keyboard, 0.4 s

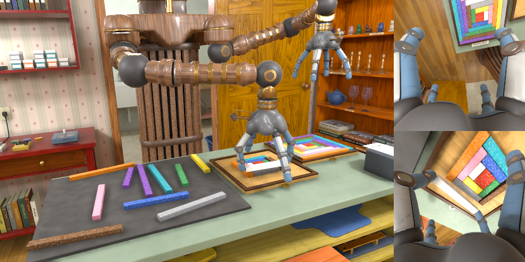R 207 357 842, -1 100 1, 96 0 27, 140, tips 0 -81 179, 128 0 171, 0 78 179, -128 0 171. L 533 121 1233, 0 100 0, -59 0 -81, 195, tips 0 110 179, 110 0 179, 0 -110 179, -110 0 179. Camera 418, -1 27 96, 100 4 0

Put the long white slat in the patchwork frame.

R> d16 f5 w3 q5 x15
